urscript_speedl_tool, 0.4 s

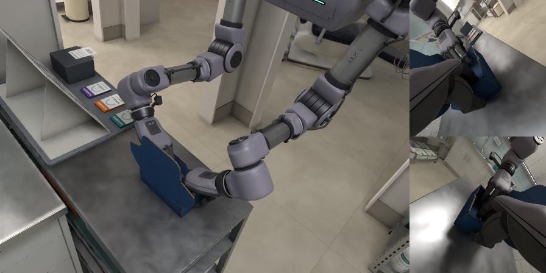R -39 668 578, -1 97 -23, 71 -15 -69, 24, tips 15 34 123, 23 73 125, 5 73 125, -11 40 65, -27 38 59. L 70 675 473, -22 97 -7, 72 12 -68, 26, tips 15 -27 125, 22 -67 125, 5 -67 125, -11 -39 66, -27 -38 59. Base. Camera 697, 10 68 73, 99 -15 0

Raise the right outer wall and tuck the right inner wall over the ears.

speedl(in_tool([0.001, -0.001, -0.001, -0.14, -0.01, 0.02]), a=5) # right
rq_move(255) # right
set_thumb([0.006, 0.048, -0.023]) # right
set_index([-0.003, -0.024, -0.005]) # right
set_middle([0.000, -0.025, -0.008]) # right
set_ring([0.000, 0.000, -0.012]) # right
set_little([-0.001, 0.000, -0.010]) # right
speedl(in_tool([0.000, 0.000, 0.000, 0.00, 0.00, 0.00]), a=5) # left
rq_move(227) # left
set_thumb([0.000, 0.000, 0.000]) # left
set_index([0.000, 0.000, 0.000]) # left
set_middle([0.000, 0.000, 0.000]) # left
set_ring([0.000, 0.000, 0.000]) # left
set_little([0.000, 0.000, 0.000]) # left
set_base([0.000, 0.000, 0.000])
